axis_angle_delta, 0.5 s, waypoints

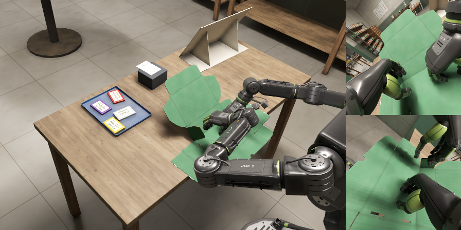R 488 -60 820, -1 -10 -100, 13 99 -10, 30, tips 15 24 125, 21 69 126, 4 70 125, -12 70 121, -28 72 109. L 497 66 894, 19 0 -98, -98 -7 -18, 40, tips 15 -18 125, 21 -73 126, 4 -74 126, -12 -74 122, -28 -75 109. Base. Camera -57 936 1921, 50 -53 -69, -70 -71 5

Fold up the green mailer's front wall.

right position: 0.0 0.0 -0.6; rotation: -0.99 0.06 -0.14 0.7; gripper: 3.5; thumb: 0.0 0.0 -0.1; index: 0.0 0.9 0.1; middle: 0.0 -0.1 0.0; ring: 0.0 0.0 0.0; little: 0.0 0.0 0.0
left position: -5.2 0.4 -1.1; rotation: -0.11 -0.66 -0.74 32.0; gripper: 3.4; thumb: -0.1 -0.3 0.0; index: 0.0 0.2 0.0; middle: -0.1 0.2 0.0; ring: 0.0 0.1 0.0; little: 0.0 0.1 0.0
base: 0.0 0.0 0.0
